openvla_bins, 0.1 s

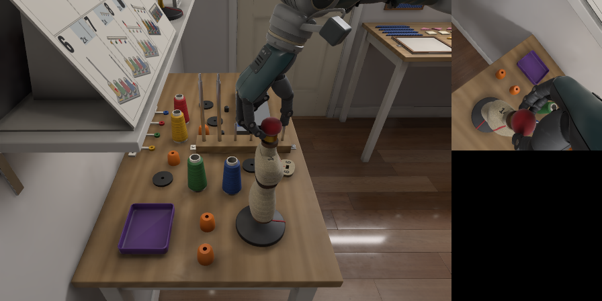R 82 -46 518, 31 68 67, -92 39 3, 30, tips 15 24 124, 24 69 126, 6 68 125, -10 43 56, -22 42 51. Base. Camera 591, -1 -77 -63

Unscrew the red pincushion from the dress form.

128 128 128 128 128 128 88 128 125 128 128 130 128 128 130 128 128 128 128 128 128 128 128 128 128
